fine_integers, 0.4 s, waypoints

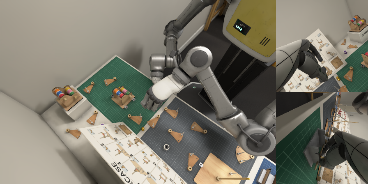R 563 -77 13, 82 15 -56, -18 98 0, 1, tips 17 38 134, 17 65 135, 7 47 80, -11 43 71. L 612 -11 203, 29 -2 -96, -96 -5 -28, 10, tips 17 -32 122, 18 -70 124, 7 -47 80, -11 -43 71. Base. Camera 773 181 737, -24 -43 -87, -84 55 -4
56284,-7701,1293,-1955,21534,1070,123,1652,3835,13434,1719,6456,13540,675,4700,8044,-1094,4335,7145,61169,-1110,20262,-21260,20291,-3335,973,1672,-3246,12197,1783,-6992,12384,711,-4684,7970,-1090,-4343,7092,0,0,0

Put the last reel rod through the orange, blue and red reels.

56250,-7670,2136,-1951,21532,1073,0,1658,4286,13259,1784,5925,13360,675,4700,7644,-1094,4335,6845,61179,-1097,20260,-21235,20317,-3311,954,1609,-3270,12192,1779,-6972,12375,708,-4695,7991,-1089,-4343,7101,-3,-9,1
